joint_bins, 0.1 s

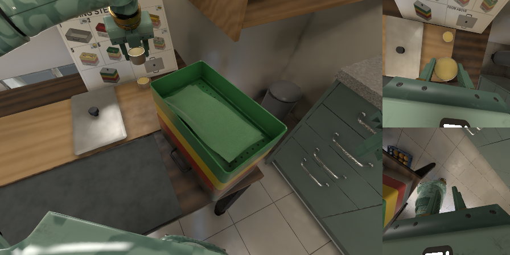R joints 110 73 -96 125 133 -113 90, 397 -320 985, -1 0 -100, -1 -100 0, 28. L joints 99 43 -83 90 108 -114 115, 606 284 1003, 29 19 -94, 54 -84 0, 49. Torso joints 283. Base. Head 12 55. Camera 159 15 1307, 56 12 -82, 21 -98 0

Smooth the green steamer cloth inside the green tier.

128 128 128 128 128 128 128 66 136 124 125 131 138 121 138 94 128 128 128 128 128 128
